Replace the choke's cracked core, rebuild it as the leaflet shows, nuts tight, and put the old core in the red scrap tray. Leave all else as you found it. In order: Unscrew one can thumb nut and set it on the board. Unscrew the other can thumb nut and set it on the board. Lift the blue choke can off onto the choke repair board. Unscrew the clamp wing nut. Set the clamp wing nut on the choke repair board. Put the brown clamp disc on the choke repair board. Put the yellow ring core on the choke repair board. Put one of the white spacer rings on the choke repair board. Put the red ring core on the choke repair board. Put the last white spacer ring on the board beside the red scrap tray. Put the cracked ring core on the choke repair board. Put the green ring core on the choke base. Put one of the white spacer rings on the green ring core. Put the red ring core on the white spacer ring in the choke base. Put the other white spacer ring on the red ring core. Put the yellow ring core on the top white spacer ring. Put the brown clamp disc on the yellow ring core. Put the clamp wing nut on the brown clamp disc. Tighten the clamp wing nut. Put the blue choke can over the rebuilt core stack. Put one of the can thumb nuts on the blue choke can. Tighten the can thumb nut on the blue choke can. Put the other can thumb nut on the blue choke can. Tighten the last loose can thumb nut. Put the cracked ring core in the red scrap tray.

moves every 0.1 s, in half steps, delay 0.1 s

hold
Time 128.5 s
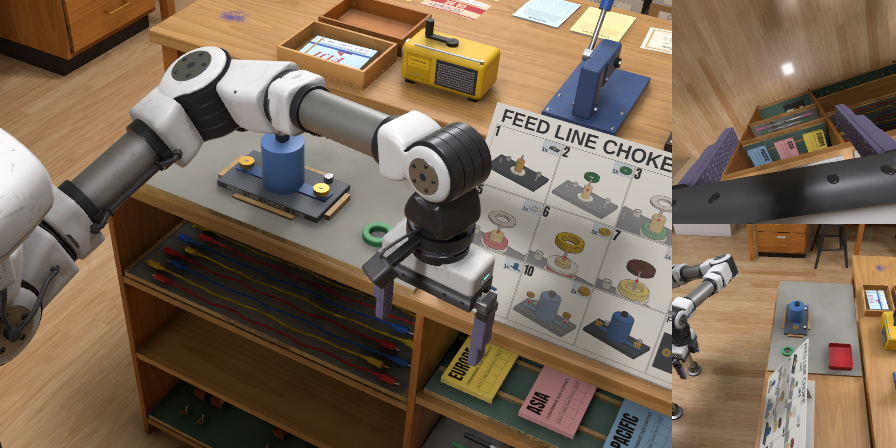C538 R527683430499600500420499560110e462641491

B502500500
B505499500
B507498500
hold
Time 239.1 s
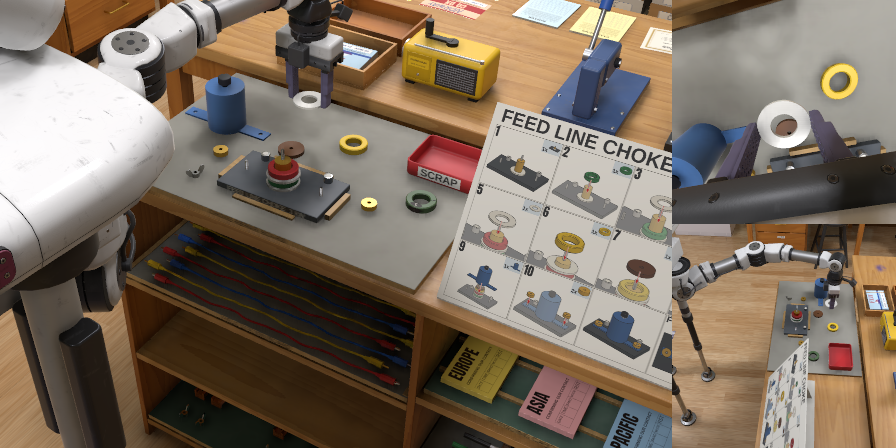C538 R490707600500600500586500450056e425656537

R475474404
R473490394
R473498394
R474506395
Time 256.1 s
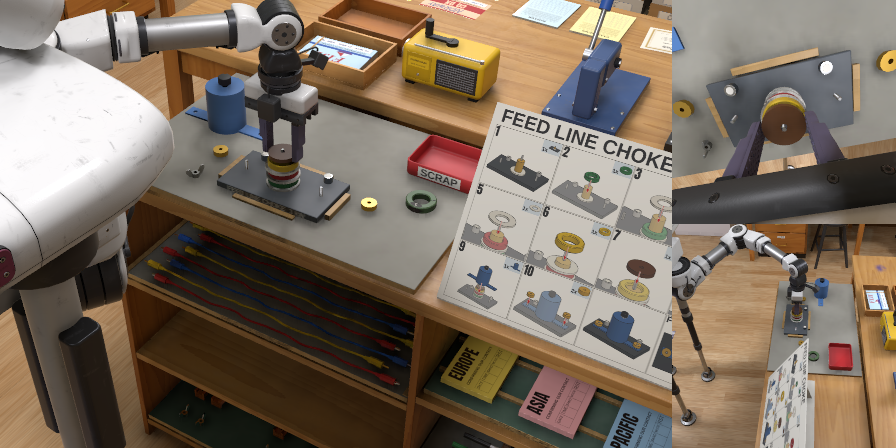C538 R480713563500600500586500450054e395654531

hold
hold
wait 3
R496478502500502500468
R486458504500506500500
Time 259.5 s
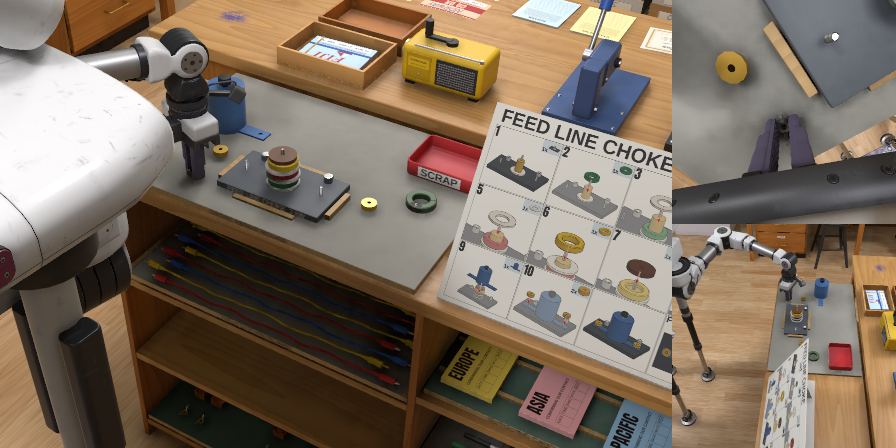C538 R442729571500600500560500420013e369665517

R501442498500476500500
R507414498500458500500
R517406496498446499500
R535412493498442499500
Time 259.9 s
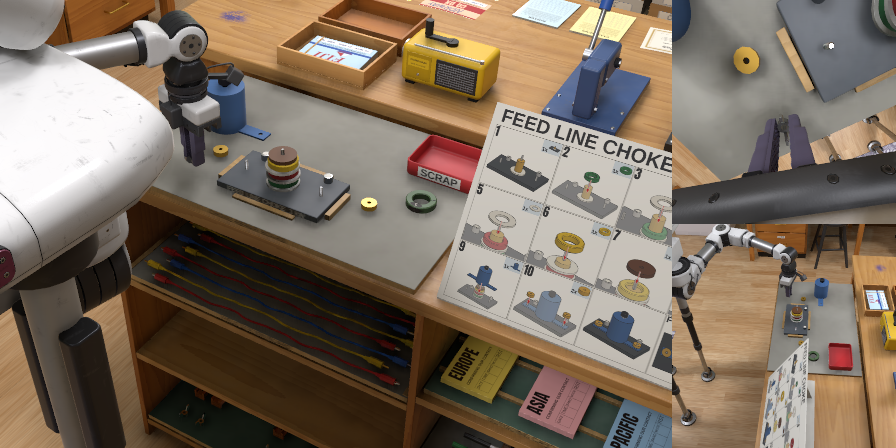C538 R443717571500600500575500434013e370657517

R556428488500442500500
R577454482499442502500
R593472478500440500500
R603490476498438499500e566482534
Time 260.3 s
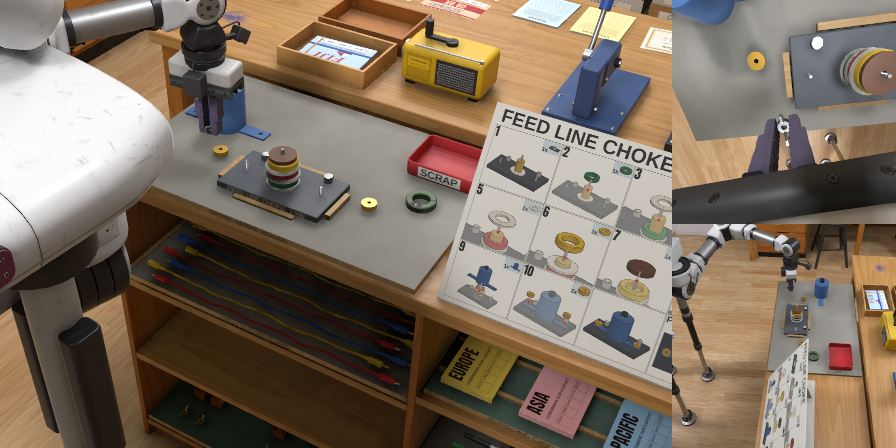C538 R455704568500600500595500469013e380648521

R603498476498438499500
R593506478498444499500
R580510482500452500500
R553518488501466498500
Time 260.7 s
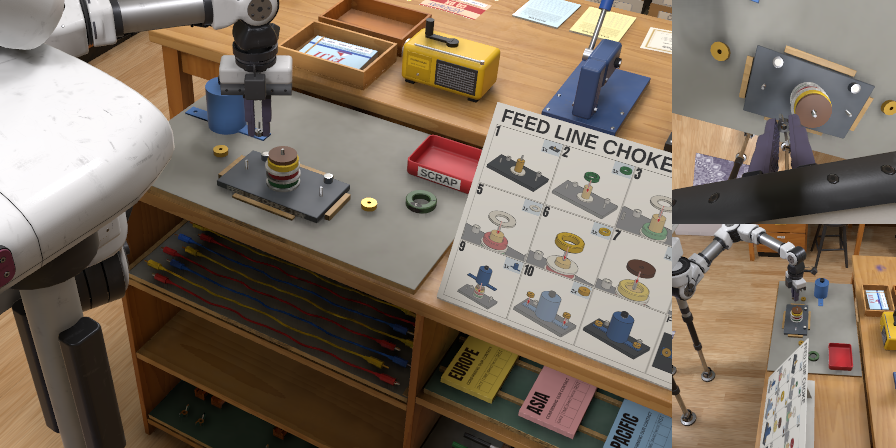C538 R475704564500600500600500510013e393646527

R528524492501480498500
R508518497
R503506500500498500500
hold
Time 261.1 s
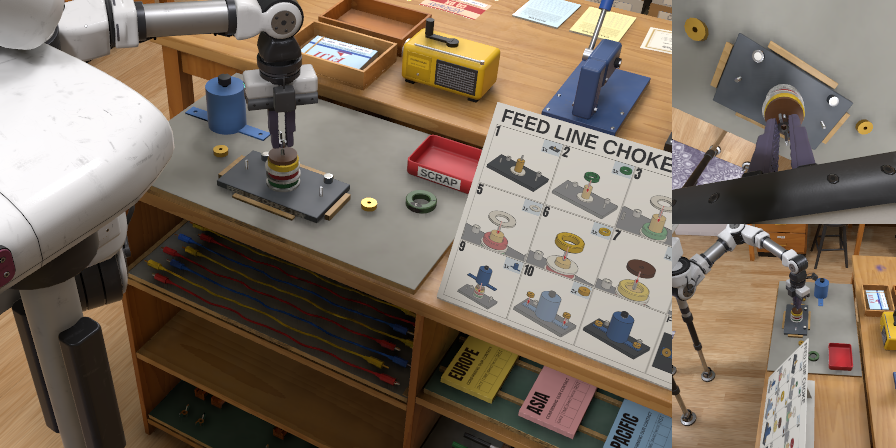C538 R480707563500600500597500522013e396646529

hold
hold
R498502499
R500504500
R500508500
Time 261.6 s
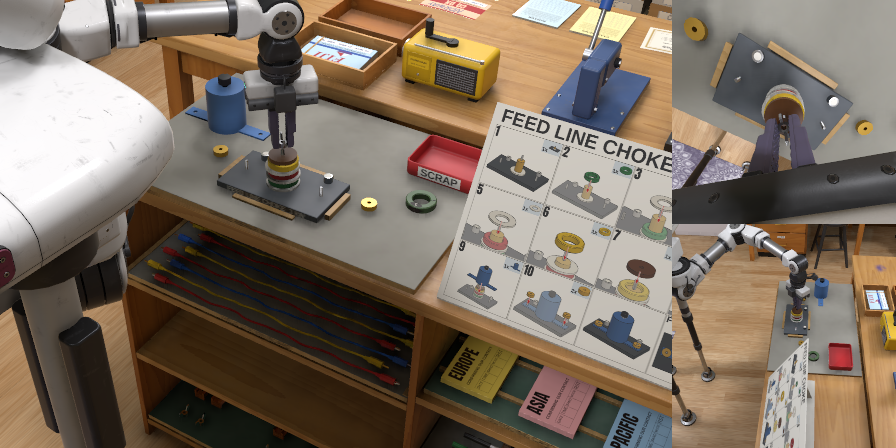C538 R480708563500600500597500522013e396646529

R500510500
R500510500
R500508500
hold
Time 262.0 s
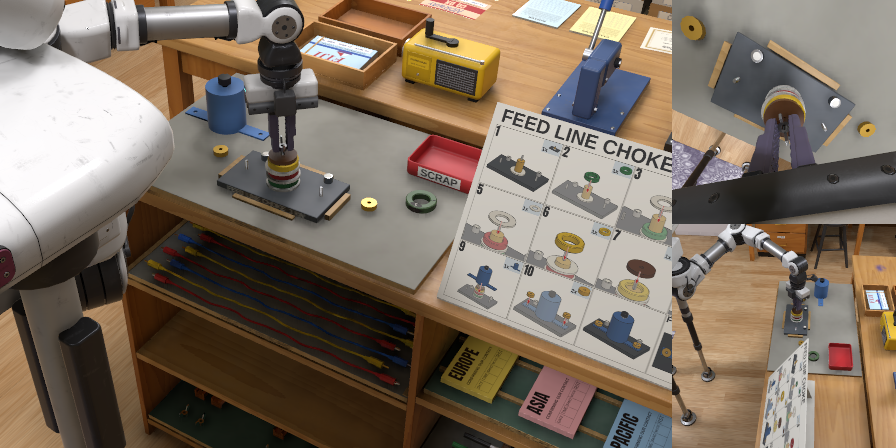C538 R480709563500600500597500523013e396647529

hold
hold
R500502500
R500506500500508500500
R500506500500548500500
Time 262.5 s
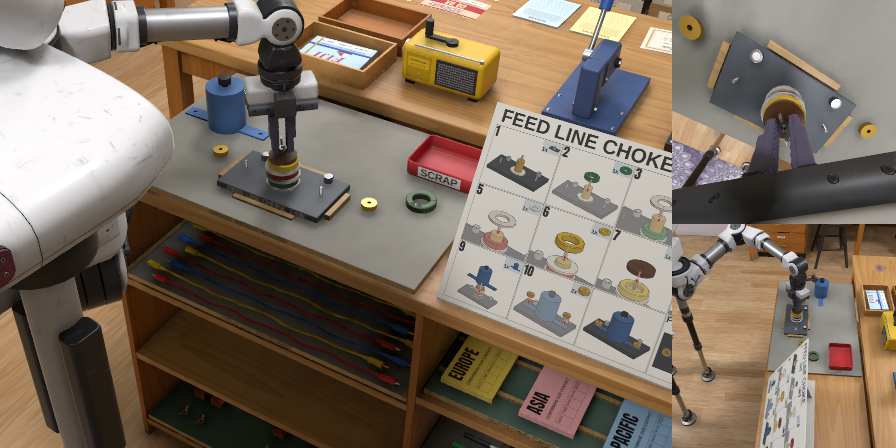C538 R480710563500600500597500522013e396647529

R502502501500594500500
R502502501502620501500
R502502501502624501500
R502502501500626500500
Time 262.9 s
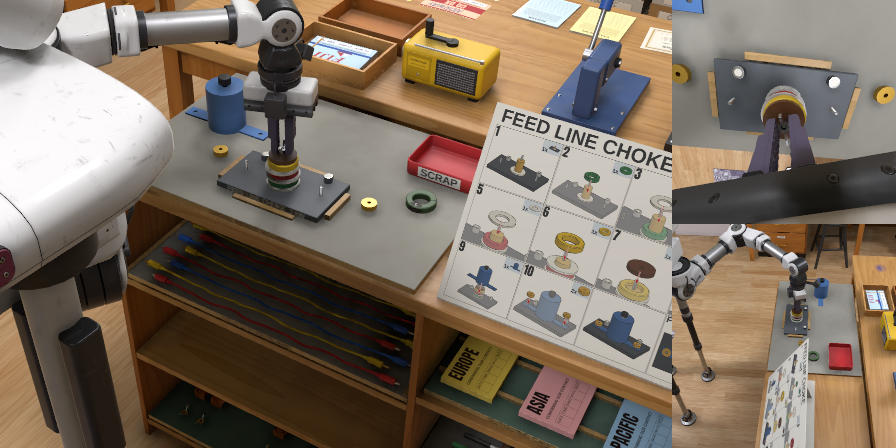C538 R480710562500600500592500460013e395652530

R502502501500626500500
R502500501501626498500
R502500501501618498521
R502500501500578500500
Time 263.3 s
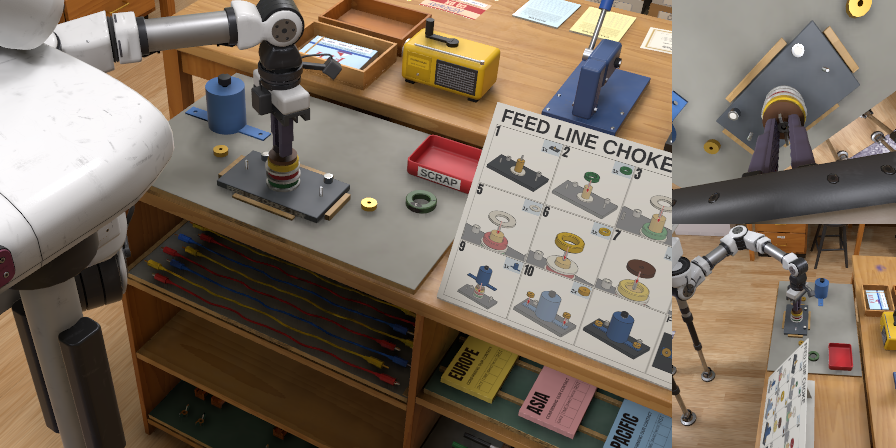C538 R480710562500600500529500404013e395656531

R500500500
R500500500500506500500
hold
hold
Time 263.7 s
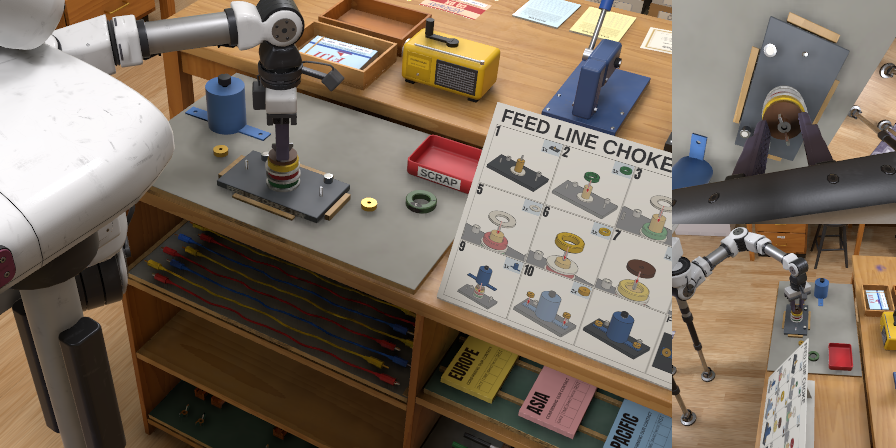C538 R480710563500600500505500400034e395657531

hold
R501500496
R504500490
R518500492
R529500494
R532500485
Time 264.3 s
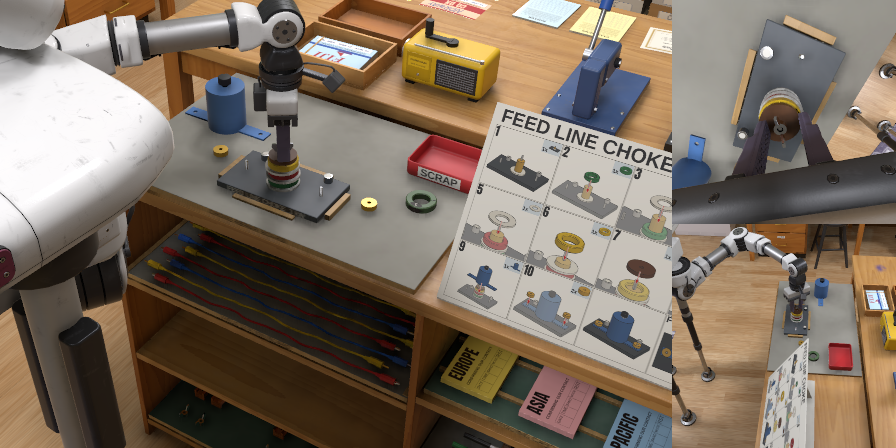C538 R482710561500600500505500400034e397657532

R521500470e510504504
R506500460
R490500460
R462500470
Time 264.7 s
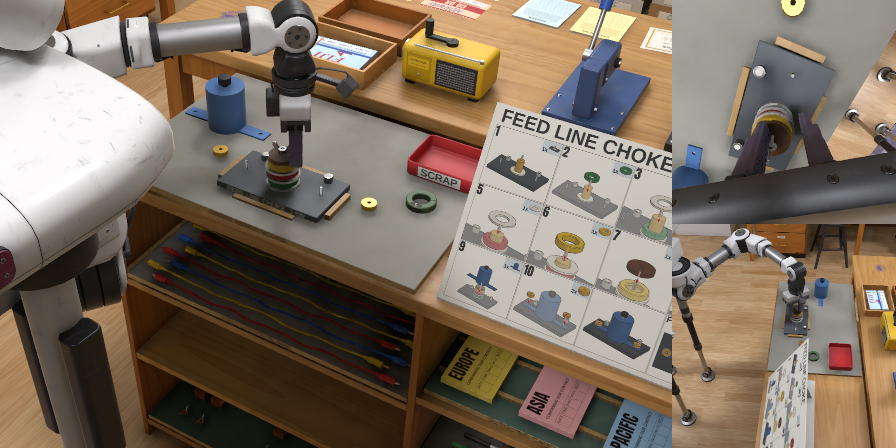C538 R485710557500600500506500400034e398657532

R438500489
R441500513500500500500
R464500530
R492502540
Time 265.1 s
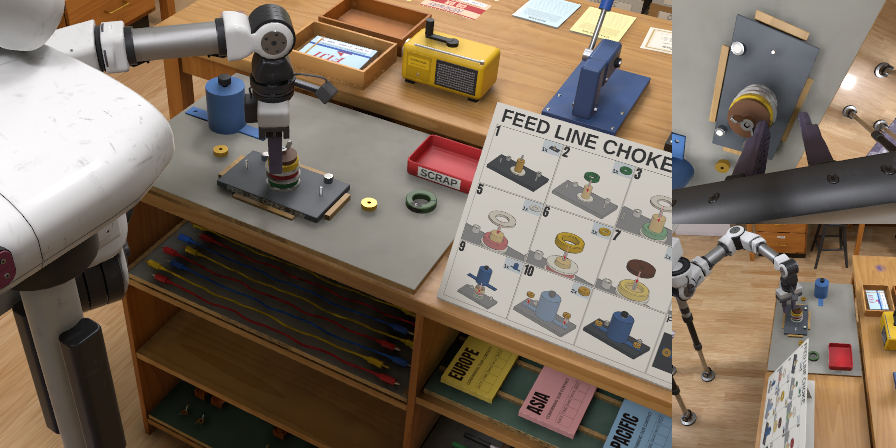C538 R476710554500600500505500400033e388657529

R509502542
R538502533
R562500514
R559500487
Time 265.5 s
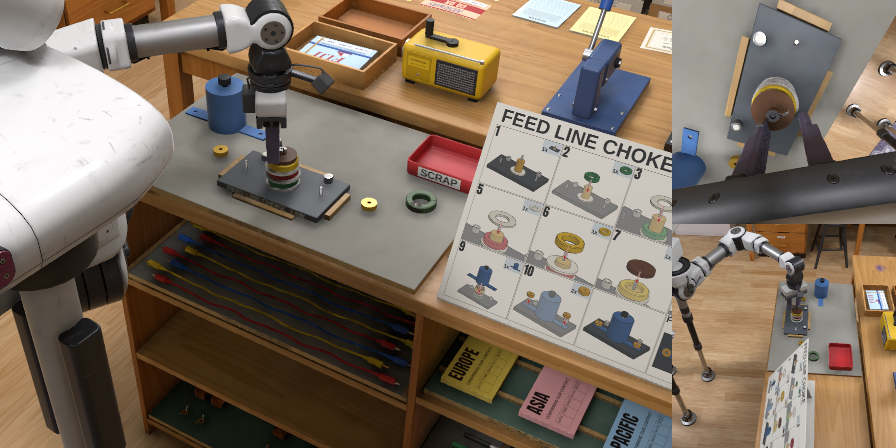C538 R479711561500600499505499400033e396657532

R538500469
R508500460
R491500458
R460500470
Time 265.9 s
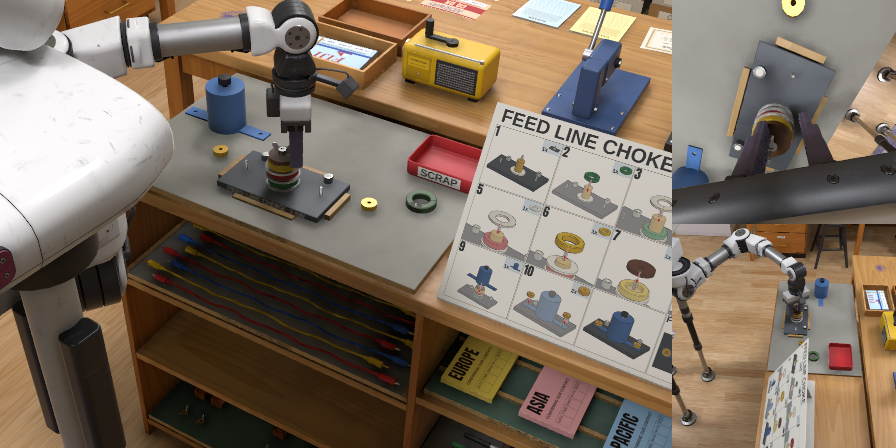C538 R485711556500600500505500400034e397657532

R437500487
R441500513
R464500530
R490502542
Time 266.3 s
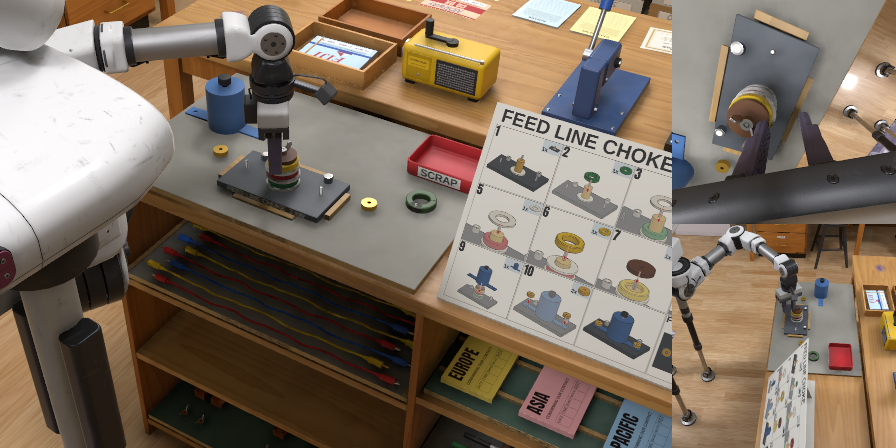C538 R476711554500600500505500400033e388657529

R509502542
R539502531
R563500513
R559500487
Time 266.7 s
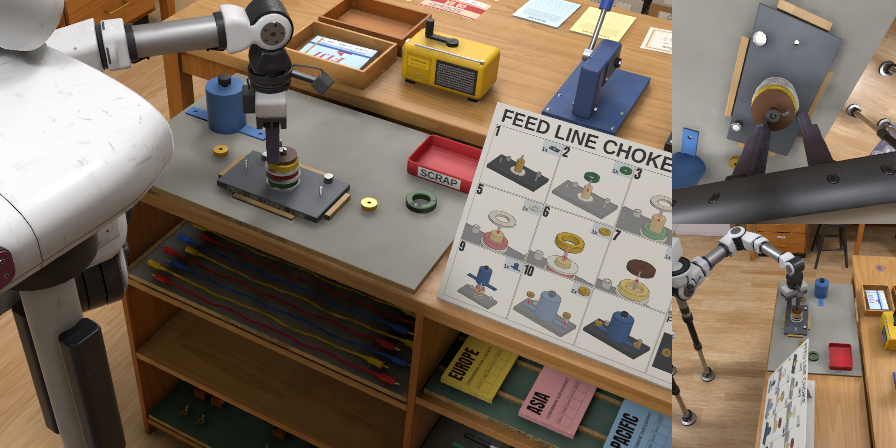C538 R479711561500600499505499400033e396657532

R536500471
R508500460
R491500458
R461500469
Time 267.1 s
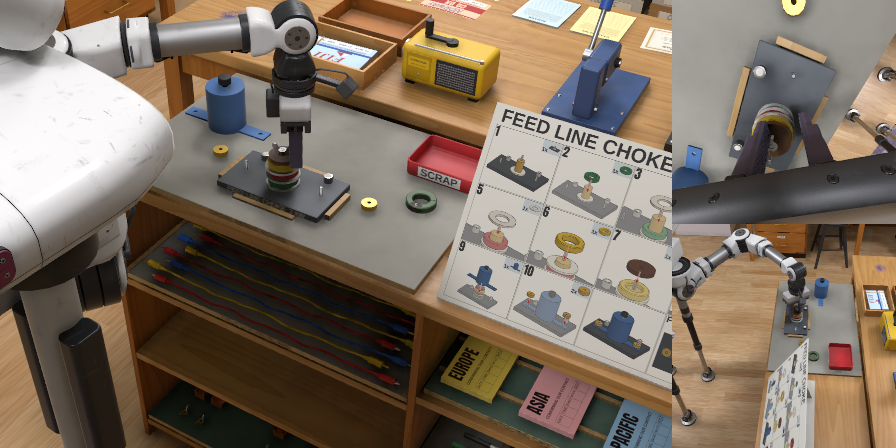C538 R485711556500600500505500400034e397657532

R437500487
R441500513
R464500530
R492502540
